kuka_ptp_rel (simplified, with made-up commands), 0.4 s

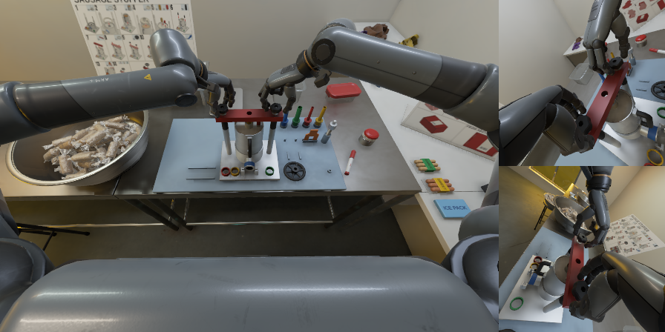R joints 69 66 -62 109 100 -56 -15, 568 -89 271, -1 -1 -100, 34 94 -1, 43, tips 17 17 123, 26 76 125, 6 77 124, -13 40 66. L joints 68 68 -68 122 63 -58 46, 567 80 271, -1 0 -100, -86 51 1, 42, tips 17 -17 123, 26 -76 125, 6 -76 124, -13 -40 66. Torso joints 773. Base. Head 0 58. Camera 117 0 653, 52 0 -85, -1 -100 0

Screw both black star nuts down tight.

R: PTP_REL {A1 3.33, A2 -15.94, A3 5.16, A4 -24.04, A5 15.49, A6 -29.97, A7 -49.64}
R: GRIP(31.5)
R: SET_thumb({thumb_x -0.1, thumb_y 4.9, thumb_z 0.0})
R: SET_index({index_x 0.3, index_y -7.2, index_z 0.1})
R: SET_middle({middle_x 0.0, middle_y -5.7, middle_z 0.0})
L: PTP_REL {A1 2.60, A2 -12.50, A3 -1.83, A4 -2.12, A5 -11.63, A6 -33.18, A7 46.72}
L: GRIP(30.3)
L: SET_thumb({thumb_x -0.2, thumb_y -6.3, thumb_z 0.0})
L: SET_index({index_x 0.2, index_y 7.5, index_z 0.2})
L: SET_middle({middle_x 0.0, middle_y 7.2, middle_z 0.1})
